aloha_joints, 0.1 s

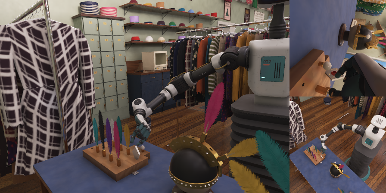R joints -16 64 69 -35 53 9, 425 -505 89, 81 -6 -59, 5 100 -3, 13, tips 15 27 124, 15 67 125, 6 43 74, -10 40 66, -22 39 59. Torso joints 332. Base. Camera 1095 97 506, -76 -61 -21, -61 79 -5
[-0.285, 1.116, 1.200, -0.618, 0.928, 0.158, 0.14, 0.015, 0.027, 0.124, 0.015, 0.067, 0.125, 0.006, 0.043, 0.074, -0.010, 0.040, 0.066, -0.022, 0.039, 0.059, 0.332, 0.000, 0.000, 0.000]

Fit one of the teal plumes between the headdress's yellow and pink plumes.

[-0.168, 1.041, 0.985, -0.613, 1.039, 0.054, 0.14, 0.014, 0.027, 0.124, 0.015, 0.068, 0.125, 0.006, 0.044, 0.074, -0.010, 0.040, 0.066, -0.021, 0.039, 0.059, 0.332, 0.000, 0.000, 0.000]
